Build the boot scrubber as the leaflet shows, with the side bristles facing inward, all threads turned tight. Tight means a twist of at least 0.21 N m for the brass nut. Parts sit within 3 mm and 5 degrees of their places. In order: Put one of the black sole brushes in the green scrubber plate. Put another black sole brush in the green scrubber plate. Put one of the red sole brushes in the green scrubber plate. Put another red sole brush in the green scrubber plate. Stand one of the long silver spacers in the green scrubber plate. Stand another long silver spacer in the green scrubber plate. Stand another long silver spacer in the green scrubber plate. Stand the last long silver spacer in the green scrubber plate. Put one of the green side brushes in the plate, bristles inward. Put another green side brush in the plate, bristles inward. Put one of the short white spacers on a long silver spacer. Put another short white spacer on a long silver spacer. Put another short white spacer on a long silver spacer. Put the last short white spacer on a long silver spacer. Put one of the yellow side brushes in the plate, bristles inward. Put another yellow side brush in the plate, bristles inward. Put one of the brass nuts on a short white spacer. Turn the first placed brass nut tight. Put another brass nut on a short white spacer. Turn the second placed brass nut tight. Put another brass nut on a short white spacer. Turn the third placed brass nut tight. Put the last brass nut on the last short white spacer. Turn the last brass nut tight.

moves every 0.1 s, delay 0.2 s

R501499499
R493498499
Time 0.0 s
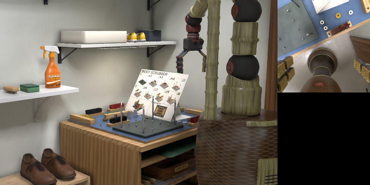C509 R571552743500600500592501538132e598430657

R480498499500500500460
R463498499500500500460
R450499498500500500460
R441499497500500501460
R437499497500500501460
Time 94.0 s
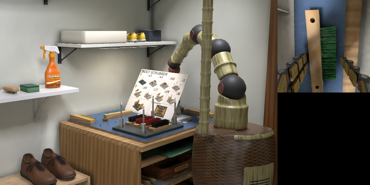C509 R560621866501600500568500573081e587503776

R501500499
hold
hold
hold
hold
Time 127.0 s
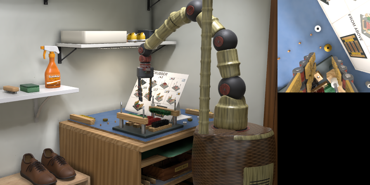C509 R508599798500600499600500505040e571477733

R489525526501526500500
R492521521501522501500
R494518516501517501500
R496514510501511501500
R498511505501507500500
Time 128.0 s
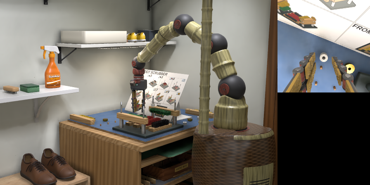C509 R501616812501600499591499458040e561490746

R502516499
R502518499
R501511500500500500472
R501506500
hold
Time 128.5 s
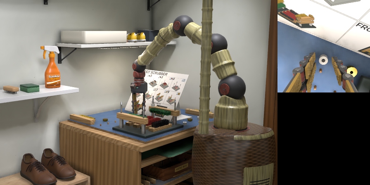C509 R501621812500600500591500457040e560492748

R502500499
hold
hold
hold
hold
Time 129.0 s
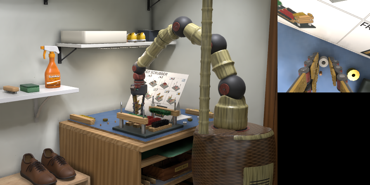C509 R502623812500600500591500457020e560493748

hold
R500485499
R499473494
R494465478
R490468458
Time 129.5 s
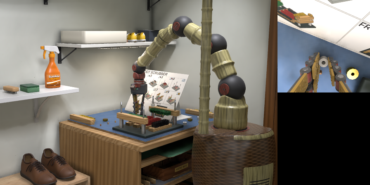C509 R501617811500600500591500457020e561490746

R485469447
R484471443
R484473443
R484473443
R485472443499500501500
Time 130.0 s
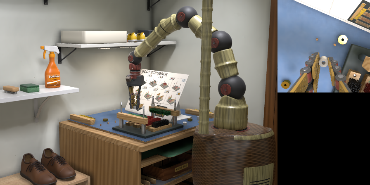C509 R494604787500600501591500458020e563479730

R485472443
R484472443
R484472443
R484473445
R486475449
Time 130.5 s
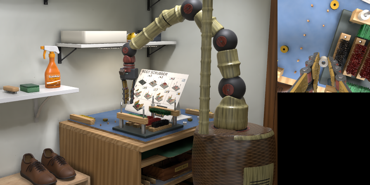C509 R484589756499600501591501458020e567471714

R488479457
R491482465
R493487474
R496490483
R498494491
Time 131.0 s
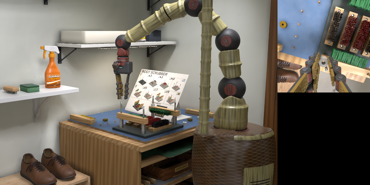C509 R479581738500600501591501458020e569468705

hold
hold
hold
R501502493500499500500
R500505488
R500508489
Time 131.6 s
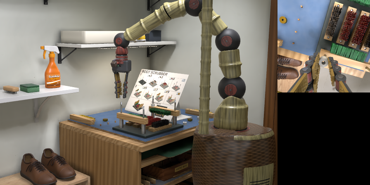C509 R478580736500600500591500458020e569468704

R501508494
R502508499
R502507500500500500500
R502507500
R501507499
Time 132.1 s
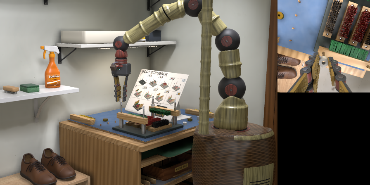C509 R478585733500600500591500458020e568469704

R501507499
R501506499
R502504500
hold
hold
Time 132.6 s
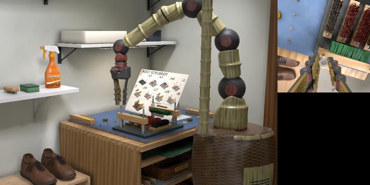C509 R478589732500600500591500458020e566470704

hold
R501505499
R501513499
R502519499
R502519499
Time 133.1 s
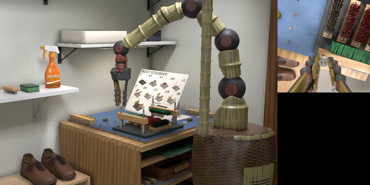C509 R478592733500600500591500458020e565471705

R502515499
R502510499
hold
hold
hold
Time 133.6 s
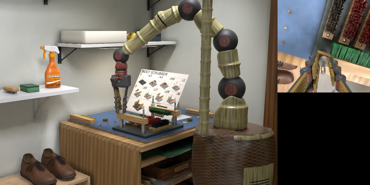C509 R478599732500600500591500458020e562473706

R501500500500500500512
hold
hold
hold
hold
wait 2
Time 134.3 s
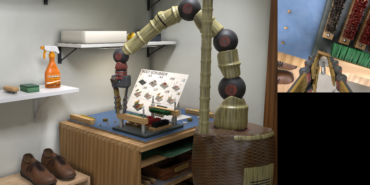C509 R478600733500600500591500458028e562473706

hold
R502498499
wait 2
R501496500
R501484500
R502470500
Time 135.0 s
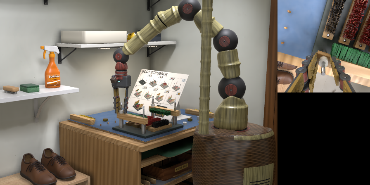C509 R478600733500600500591500458032e562473706

R506455503500499501500
R514450507500498501500
R532463515500494501500
R548482522500491502508
R559500525500489501500
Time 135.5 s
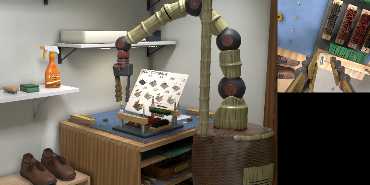C509 R486581737498600500593502464032e574466704

R561506524500489500500
R561510523500488499500
R561511522500488499500
R561511523501488499500
R562512522501489499500
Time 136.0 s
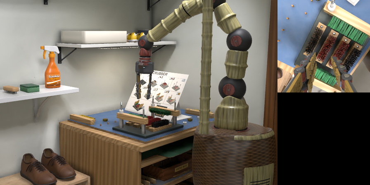C509 R516585749496600499598504483040e593461702

R561512522501489499500
R561512522500488499500
R561515522500488498500
R559518520501488498500
R554524516502489498500
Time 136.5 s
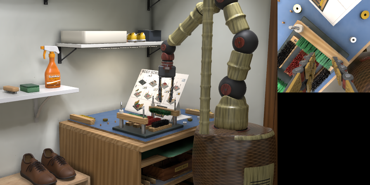C509 R543591759496600498600504501040e604461699

R548530511502489497500
R537533506501491497500
R525531502501493497500
R514525499501495498500
R507518498
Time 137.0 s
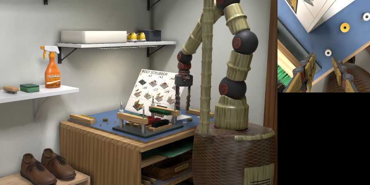C509 R564606764499600499598501517040e604463702

R503509499
hold
hold
hold
R501508500
R501518500
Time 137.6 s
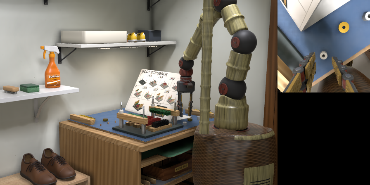C509 R566611764500600500598500520040e603464705

R501524500
R501521500
R502516499
R502509499500500500472
R501504499
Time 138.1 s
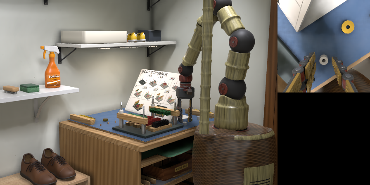C509 R566621764500600500598500519040e598467713

R501502499
hold
hold
R501498500
hold
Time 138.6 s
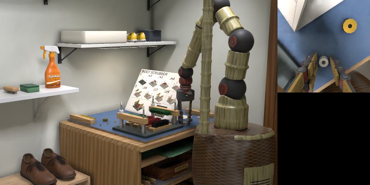C509 R566623764500600500598500520020e597468714

hold
hold
hold
R501486499
R502471497
R504457486500500499500
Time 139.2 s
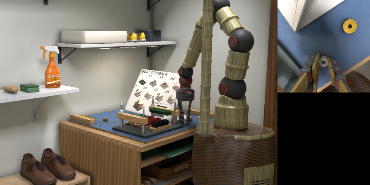C509 R566623764501600499598500519020e598468713

R507452472499500498500
R504452460499500497500
R497455455498500497500
R483463452
R470470454
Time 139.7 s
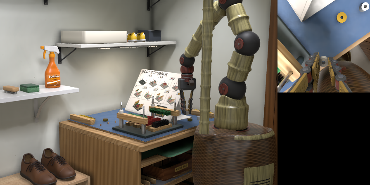C509 R567602752503600500598497520020e613461690

R458478458
R450482463
R445485466498500502500
R444486468
R443485469499500503500
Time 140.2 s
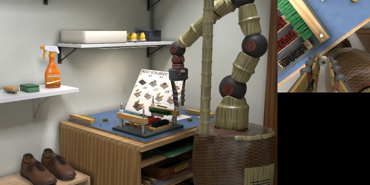C509 R545589730505600499598495520020e616459688

R444485469499500503500
R446487469500500504500
R449490471
R457492474
R466494477500501502500
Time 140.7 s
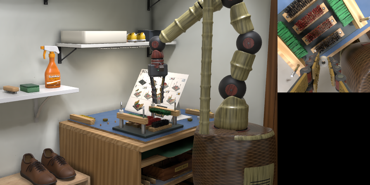C509 R518582715502600500598498520020e603459692

R477495482
R486494488
R494495494
hold
hold
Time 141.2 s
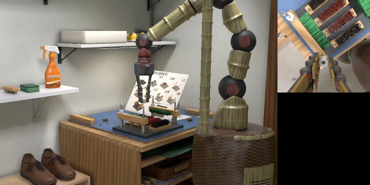C509 R506580708500600500598500519020e596460693

hold
R501499499
hold
R501499499
hold
R501499499
hold
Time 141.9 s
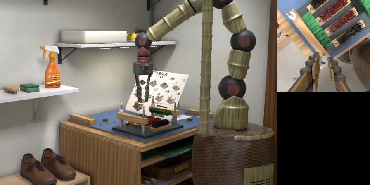C509 R506580707500600500598500519020e596460693

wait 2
R503502495
R505506491
R505508491500499500500
R503508495
R501507499
R501507500
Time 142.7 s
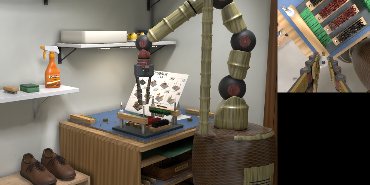C509 R507584704500600500598500520020e595460692

R501507500
R502507499
R502507499
R502507499
hold
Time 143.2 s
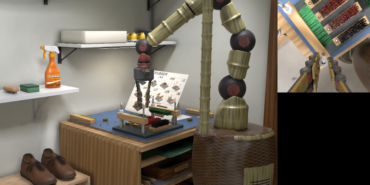C509 R507588705500600500598500520020e593461693

hold
R501498500
hold
hold
hold
R501506499
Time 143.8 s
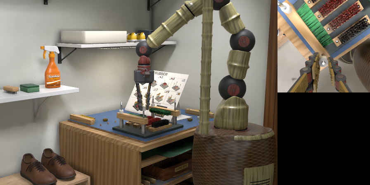C509 R507590705500600500598500520020e592461693

R501513499
R502519499
R502518500
R502515499
R502510499
R501504499
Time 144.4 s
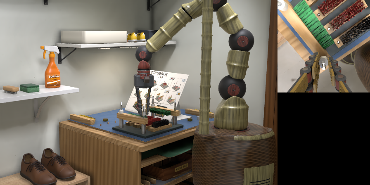C509 R507597705501600500598499520020e587463693

hold
hold
R501500500500500500512
hold
hold
hold
